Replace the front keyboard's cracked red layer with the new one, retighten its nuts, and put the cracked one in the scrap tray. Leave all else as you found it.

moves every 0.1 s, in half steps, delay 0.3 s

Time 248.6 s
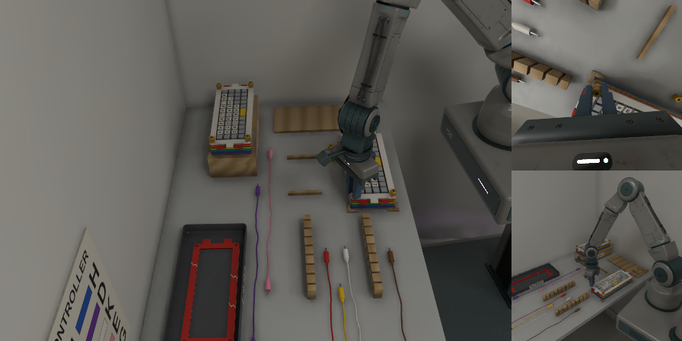C543 R543734470500600500454501589014e575600502

R500500500502608502500
R500500500502610502500
R500500500500610500500e513492455
R500500498500610500500
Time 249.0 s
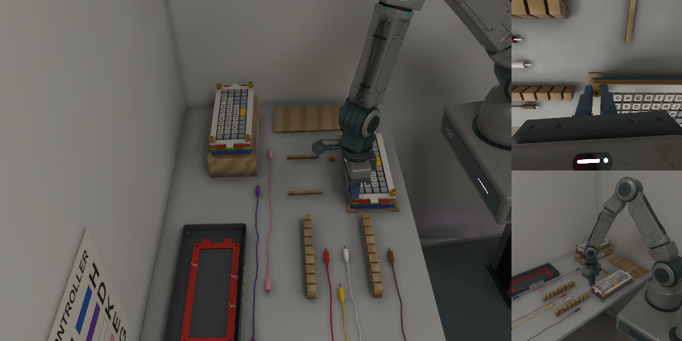C543 R543735470500600500513500599014e577599495

R498500498502610500500
R498500498502608502500
R498500498500608502500
R496500497500610502500
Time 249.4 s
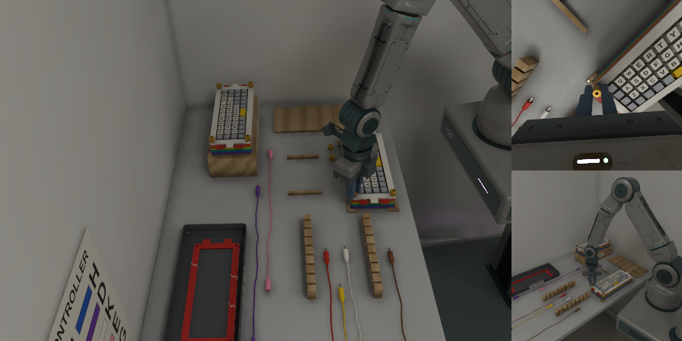C543 R543735471500600500581500558014e579598486

R496500497500610502500
R494500497500610502500
R494500497500610502500
R494500497499610504500
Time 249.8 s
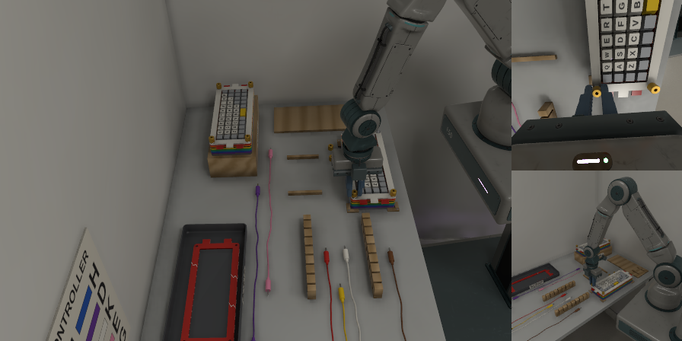C543 R544735471501600500598499481014e582597478

R492500499499608504500
R492500499500608502500
R492500499502610502500e513508453
R492500501501610504500e515510452
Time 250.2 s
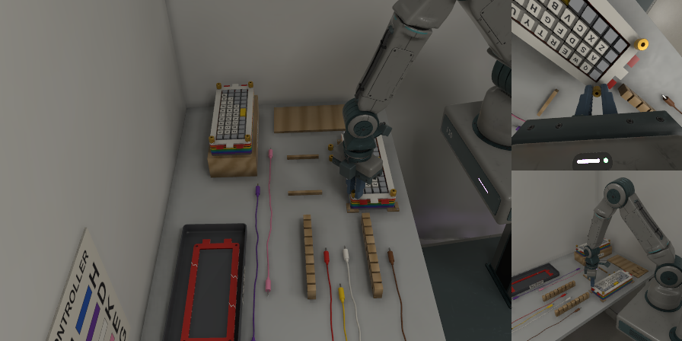C543 R544735470501600500553499415014e584598471

R491500503501610504500e513512455
R491500503499610504500e513512457
R491500503500610502500e513514457
R493500505502610502500
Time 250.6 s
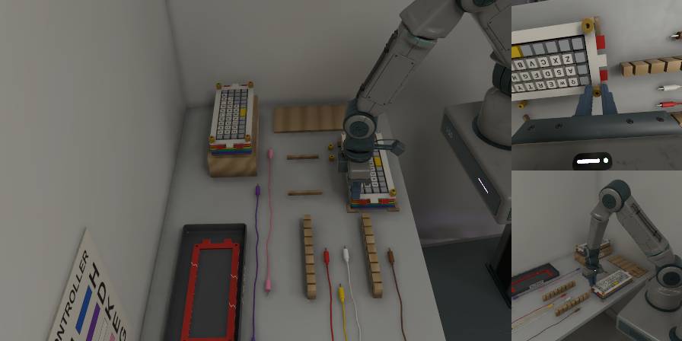C543 R544735470501600500475500403014e586600462

R493498505502610502500
R493498505502610502500
R495498505502610502500
R495498505502610502500
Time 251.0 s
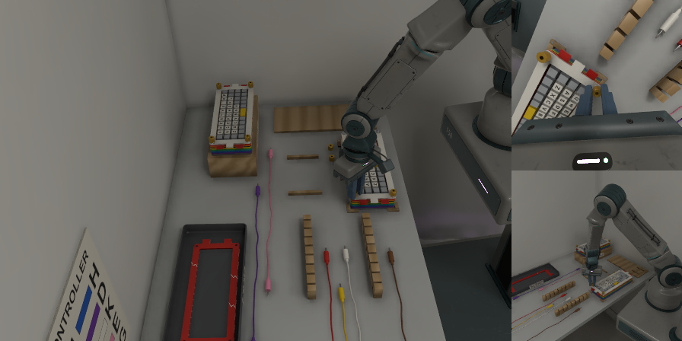C543 R544735470501600499412501452014e589603453

R495498505502610502500
R497498506502610502500e515526454
R497498504502610502500
R497498504502610502500
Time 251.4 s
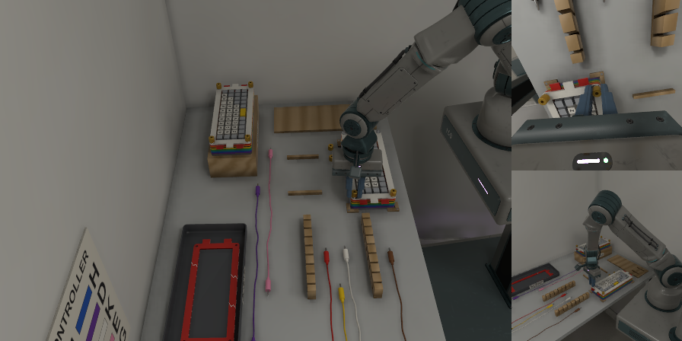C543 R544736470501600499405501531014e592608445

R499498504502608502500
R499498504502602502500e514528464
R500498502500564502500
R500498502500524500500
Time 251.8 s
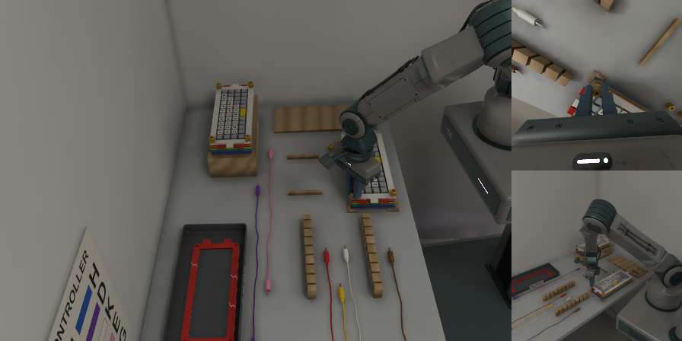C543 R544736470501600499458501591014e594613436

hold
hold
R500498502502494500512
R500498502502482500500
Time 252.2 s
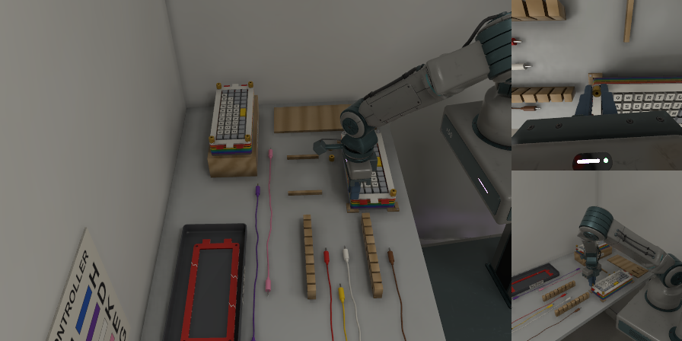C543 R543736470500600499495501600014e595616433

R502500500500448500500
R502500500500414498500
R500500500500396498500e489478531
R500500500502394498500
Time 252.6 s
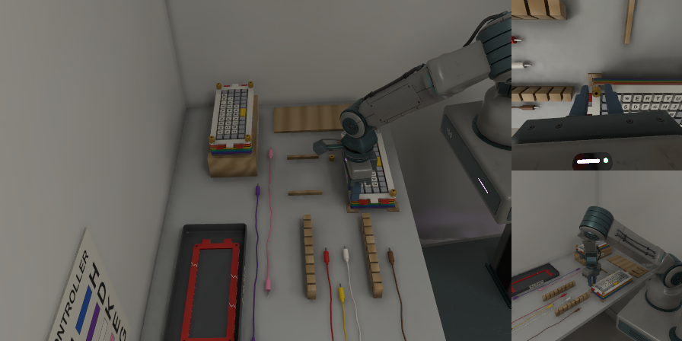C543 R543736470500600500489500599026e595615434

R500500500502394498500
R500500502500394498500
R500500502500394498500
R500500500500394500500e488478539
